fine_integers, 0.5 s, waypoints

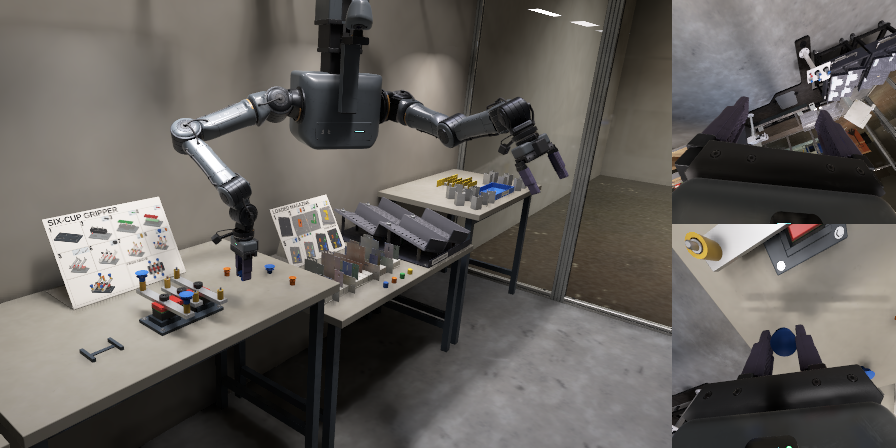R 324 -424 962, 0 0 -100, -96 -26 0, 33. L 807 307 1357, 43 37 -83, -9 93 36, 94. Base. Camera 1877 -743 1658, -88 36 -31, 36 93 5
32425,-42435,96246,24970,-19062,-48,3311,80700,30723,135728,-28,26358,5267,9400,0,0,0

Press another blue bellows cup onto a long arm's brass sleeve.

39773,-49954,99400,24947,-19033,-13,3035,80700,30739,135733,-29,26362,5264,9400,-6,-11,2
